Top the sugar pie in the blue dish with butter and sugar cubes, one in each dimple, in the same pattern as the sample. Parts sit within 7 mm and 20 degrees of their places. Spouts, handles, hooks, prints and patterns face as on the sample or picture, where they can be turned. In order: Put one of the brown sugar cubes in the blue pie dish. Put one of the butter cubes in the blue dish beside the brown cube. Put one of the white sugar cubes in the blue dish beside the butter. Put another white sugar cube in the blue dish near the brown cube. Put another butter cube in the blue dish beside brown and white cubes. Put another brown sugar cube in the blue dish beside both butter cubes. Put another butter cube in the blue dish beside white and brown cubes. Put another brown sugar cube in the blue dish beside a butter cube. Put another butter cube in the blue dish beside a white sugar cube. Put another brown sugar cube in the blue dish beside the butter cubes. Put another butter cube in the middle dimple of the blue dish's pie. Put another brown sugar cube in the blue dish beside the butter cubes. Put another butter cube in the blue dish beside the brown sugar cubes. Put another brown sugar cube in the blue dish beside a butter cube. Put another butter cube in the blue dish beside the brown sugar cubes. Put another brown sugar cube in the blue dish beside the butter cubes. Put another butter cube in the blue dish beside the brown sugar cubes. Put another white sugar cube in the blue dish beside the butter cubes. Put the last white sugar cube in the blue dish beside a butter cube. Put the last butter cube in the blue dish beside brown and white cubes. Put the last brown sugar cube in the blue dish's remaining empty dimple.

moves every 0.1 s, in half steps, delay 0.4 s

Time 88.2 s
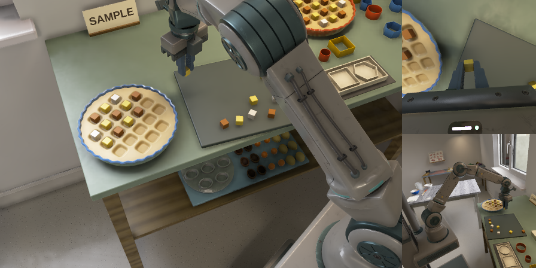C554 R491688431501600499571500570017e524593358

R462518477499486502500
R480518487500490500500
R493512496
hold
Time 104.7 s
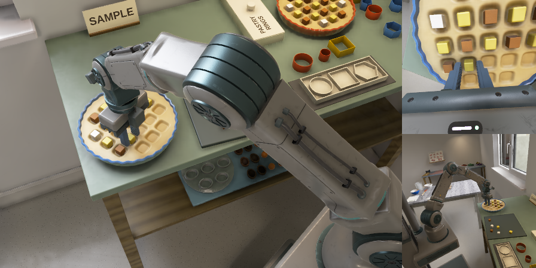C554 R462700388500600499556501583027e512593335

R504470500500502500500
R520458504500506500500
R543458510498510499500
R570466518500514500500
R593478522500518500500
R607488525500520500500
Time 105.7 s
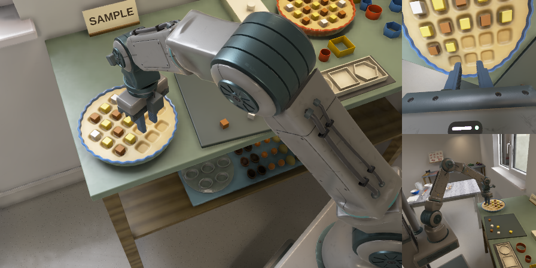C554 R476690391499600499564501577027e522583334

R595512523501518498500
R576518519501518498500
R557522513500518500500
R535522508500516500500
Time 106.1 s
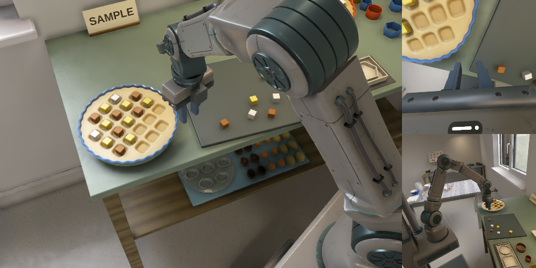C554 R500690397500600499574501567027e531577336

R516518504498512499500
R506512501
hold
hold
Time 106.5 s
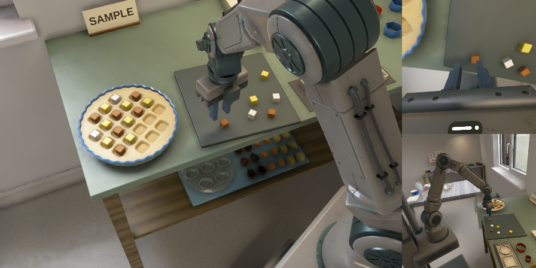C554 R516693401500600499583501556027e536575339

hold
R500514500501498498500
R500528500
R500534500500498500500
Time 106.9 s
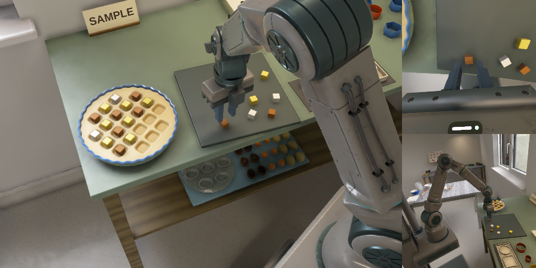C554 R519696401500600499586501552027e535576341

R500528500502498501497
R502518501
R499508502500500500497
hold
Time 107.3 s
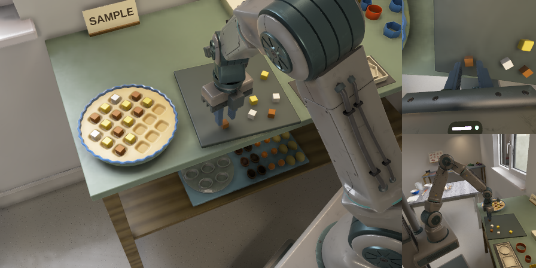C554 R519700401501600499585500553027e534578342

R500500500500500500497
hold
R500500500500500500497
hold
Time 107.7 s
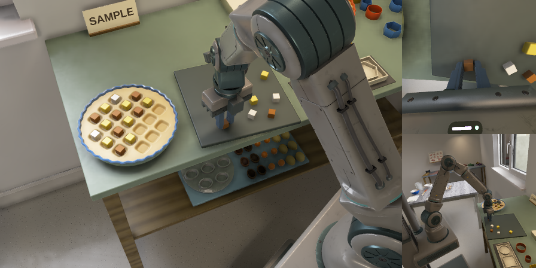C554 R519703401501600499585500553021e532579344

hold
R500488500
R498474499
R495456497500494500500
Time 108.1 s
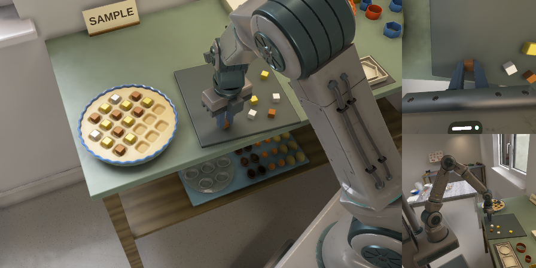C554 R519703401500600499585500553017e532579344

R485446499500490500500
R459448496500486500500
R427460492500484500500
R401474489500482500500
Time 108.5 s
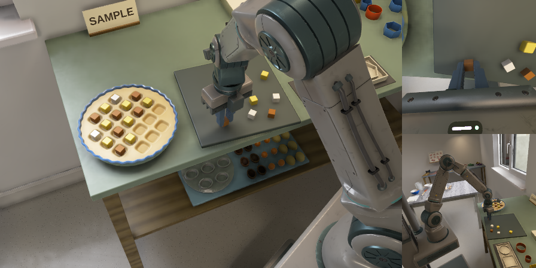C554 R519701401501600499585500553017e533578343

R390486488500482500500e456522489
R386494487500482500500e448530492
R386500487499482502500e449534497
R395506488499482502500
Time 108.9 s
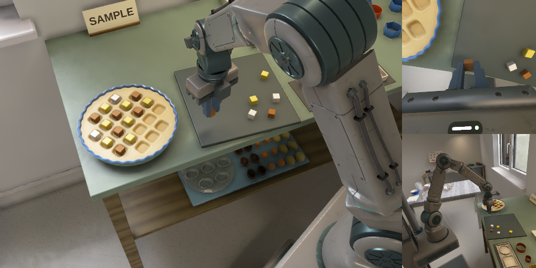C554 R507690400500600500578500562017e535576338

R409510491499482502500
R426516493500482500500
R443520496500484500500
R465520497501486503500
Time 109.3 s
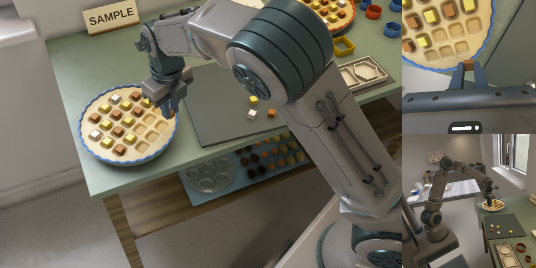C554 R483689398500600499569500572017e525581336

R485516499501490503500
R496510500
R497504501500498500500
R500500500
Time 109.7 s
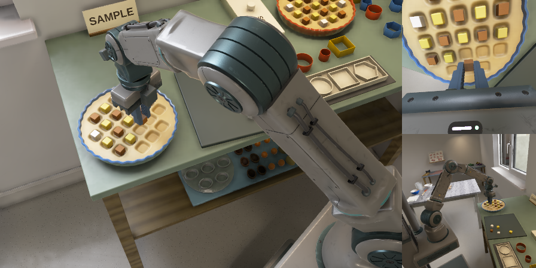C554 R469692396501600499560500580017e517589337

hold
hold
hold
R500512500
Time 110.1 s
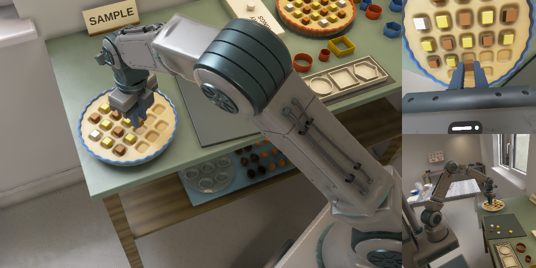C554 R467694396500600499556501583017e515590338

R500526500
R502530501
R502524501
R501516498
R499510497500500500511
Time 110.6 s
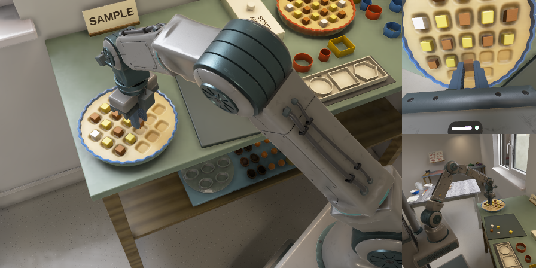C554 R467696396500600499556501583017e515591338

hold
R500500500
hold
hold
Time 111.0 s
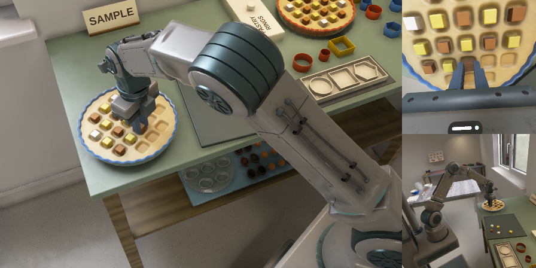C554 R467701396500600499556501583017e514593340

hold
R502486501
R504472502
R516462509500498500500
R533462518500496500500
R559468535500496500500
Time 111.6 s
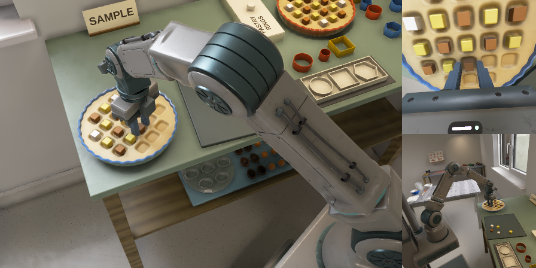C554 R467701396500600499556501583028e513593340

R577476547500496500500e534476517
R591486555500496500500e536480522
R596490558500496500500
R600494559500494500500
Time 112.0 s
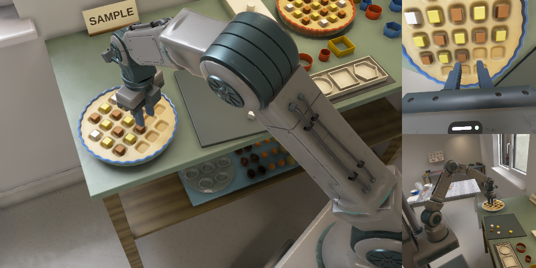C554 R472693399500600499555501584028e517589339

R601496560501494498500
R601498558501496498500
R599498557500496500500
R600500559500496500500
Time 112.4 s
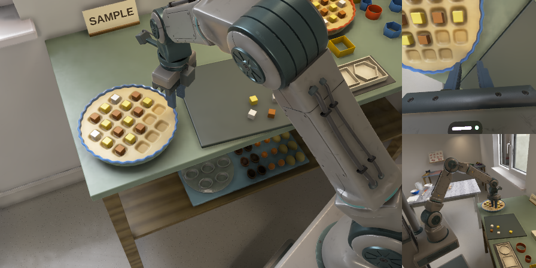C554 R491690410500600499552501585028e526584344

R600504559501494498500e528504540
R600506559e525508541
R599506557500496500500e529510543
R592508553500496500500
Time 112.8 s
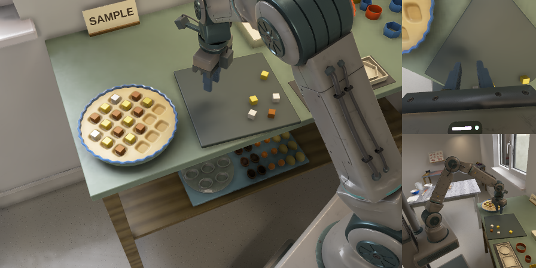C554 R513689423500600499549501587028e534582352

R580512546501494498500
R562516536501494498500
R546518528500496500500
R529518518500496500500
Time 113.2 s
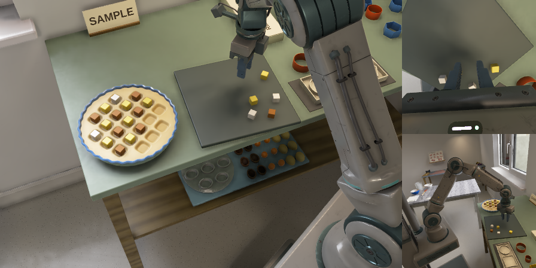C554 R534691435500600499546501589028e541583361

R516516509
R505510503
hold
hold
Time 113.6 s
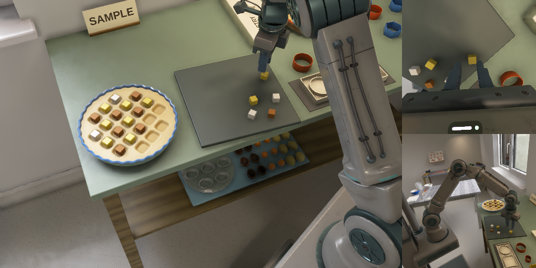C554 R546694442500600499542501591028e546586369

hold
R500514500500498500500
R500528500500496500500
R500534500
R498528499500500500497
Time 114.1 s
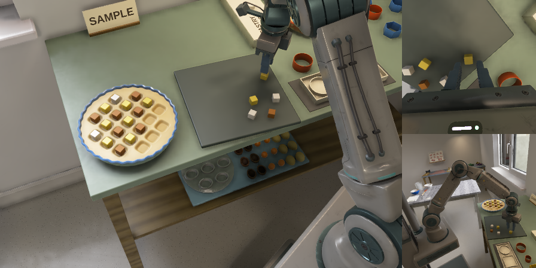C554 R548696443500600499541501591028e546587371

R498516499500500500496
R500508500
R500504500500500500497
hold
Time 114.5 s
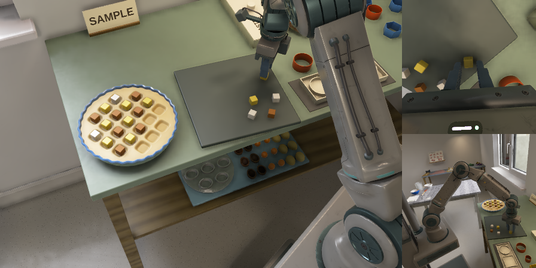C554 R548701443500600499540501592028e546589373

R500500500500500500497
hold
R500496500500500500497
R500484500
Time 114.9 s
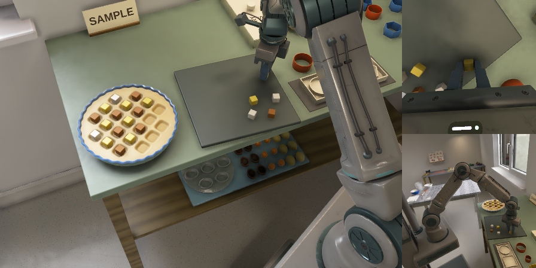C554 R547703443500600499540501592021e546590374

R498470499
R489454494
R474446486500504500500
R443452471500506500496
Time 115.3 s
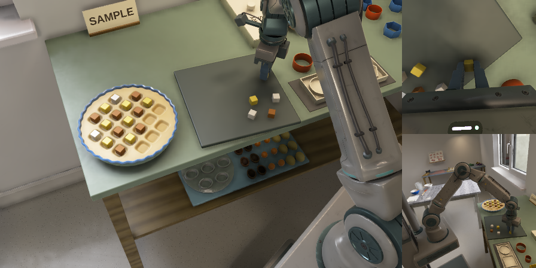C554 R547703443500600499540501592017e546590374

R415464455500506500509
R401476448500506500500e462486449
R399486447500506500500e460492453
R397494446500506500500e461496458
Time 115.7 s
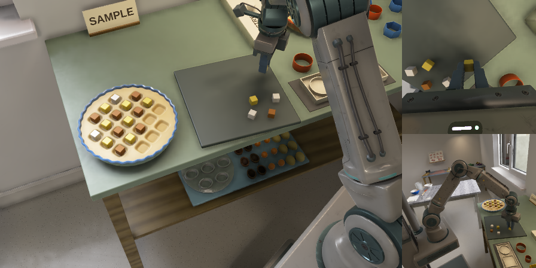C554 R545694442500600499541501591017e546586369

R397496446499506502500e464500462
R397498446499506502500
R399500447500506500500
R396502448500506500500
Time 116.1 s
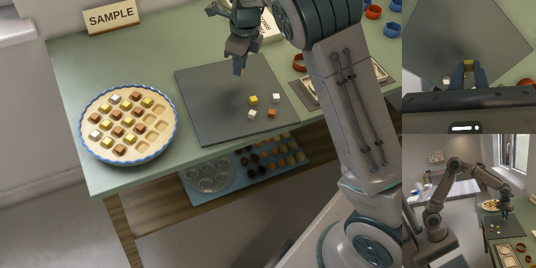C554 R525689431500600500545500589017e539583359

R396504448499506502500
R401508448499506502500
R406510451499506502500
R420514458500506500500
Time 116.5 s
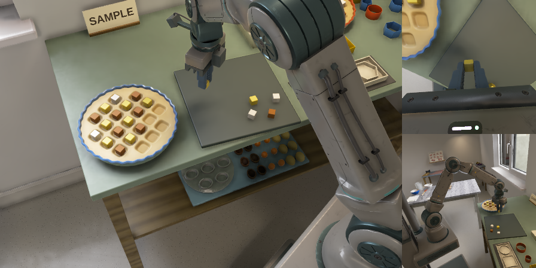C554 R504688420501600499549500587017e531583351

R438518468500504500500e465522481
R461518479500504500500
R481516489
R493512496499502502500
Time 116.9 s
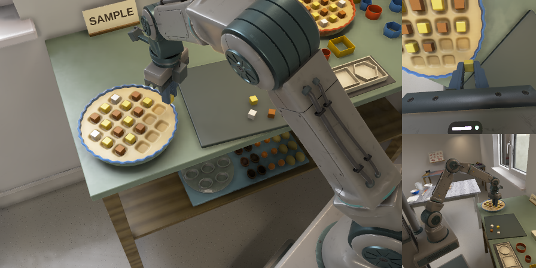C554 R482690409500600499553501585017e523587345

hold
hold
hold
R500512500
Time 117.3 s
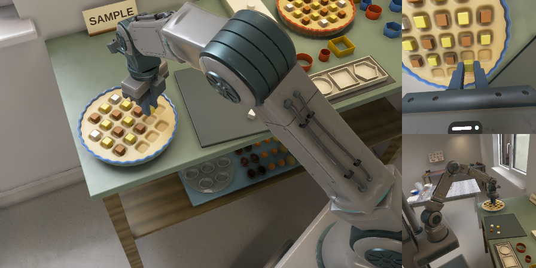C554 R473693404501600499556500583017e517590342

R500524500
R500530500
R500526500
R500516500
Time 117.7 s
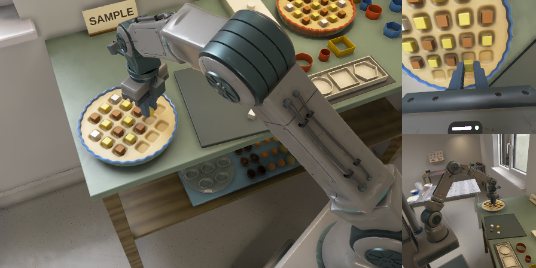C554 R473694404500600499556501583017e517591343

R500508500500500500510
hold
hold
hold
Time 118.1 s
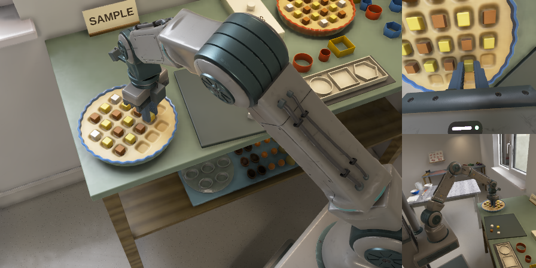C554 R473700404500600499556501583017e515593344

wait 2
R500484500
R503470499
R520462504500494500500
R543462510501488498500
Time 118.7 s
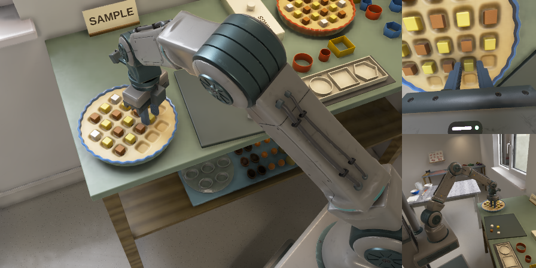C554 R473701404500600499556501583027e515593344

R570468518500484500500
R592478523500480500500
R606488527500480500500
R611492527500480500500e551468512
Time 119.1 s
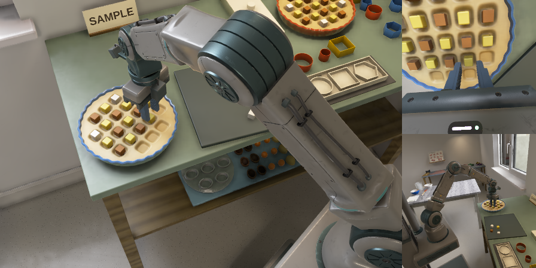C554 R473696404500600499556501583027e517590343

R614494526501480498500
R614496526501480498500
R613500528500480500500
R613502528500480500500
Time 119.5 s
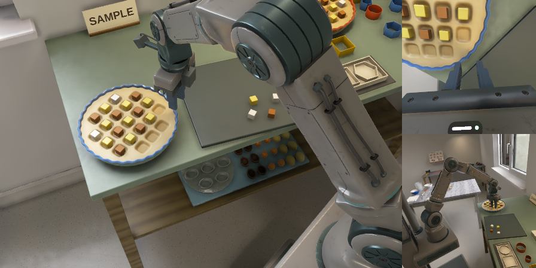C554 R492690408500600499543501590027e528582345

R613504528499478497500
R611506527499478497500
R603508525500480500500
R593512522500480500500
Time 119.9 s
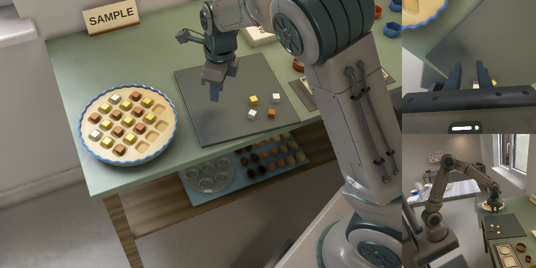C554 R516690414500600499529501596027e539577349

R575516516501480498500
R557520513501480498500
R536520509500484500500
R518518505500490500500
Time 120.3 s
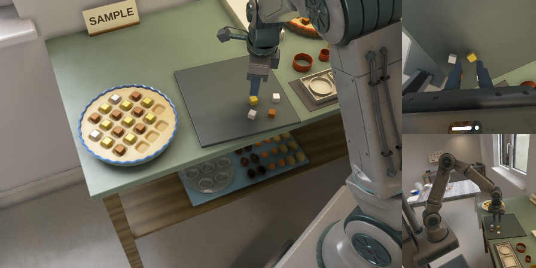C554 R539691420500600499513501599027e550575354

R505510503500494500500
Re491504500
hold
hold
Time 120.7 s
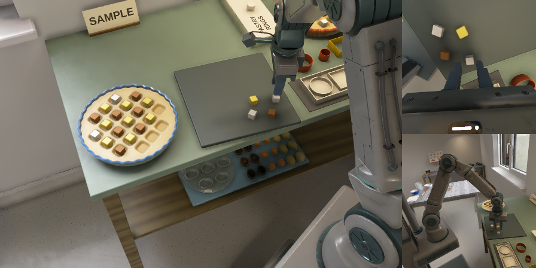C554 R552695423500600499499501600027e555576359

R500514500500498500500
R503530499500496500500
R502534501
R500528500500498500497
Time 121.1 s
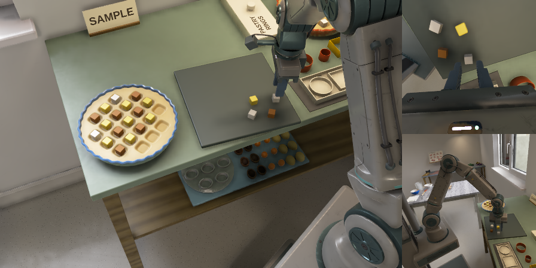C554 R553696423500600499496501600027e554577360

R500518500500500500496
R500510500
R500502500500500500497
hold
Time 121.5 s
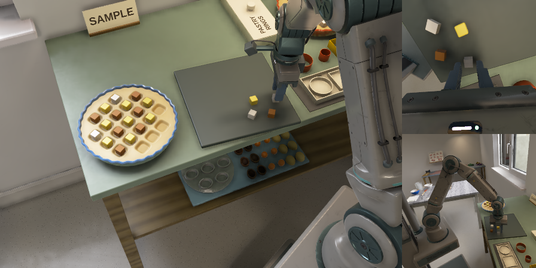C554 R553701423500600499495501600027e553578363

R500500500500500500497
R500500500
R500500500500500500497
hold
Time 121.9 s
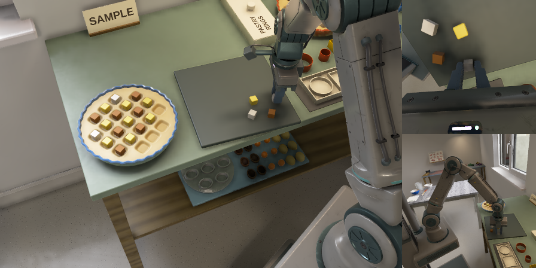C554 R553703423500600499494501600020e553580364

hold
R500488500500500500496
R498474499500502500509
R495458497500506500500
R486450497500512500500
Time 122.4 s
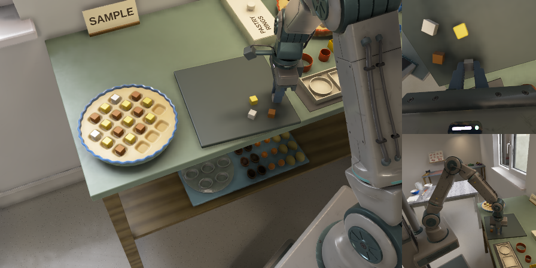C554 R553703423500600499494501600017e553580364

R455452494500516500500
R426462489500520500500
R403474485500522500500
R391482483500522500500
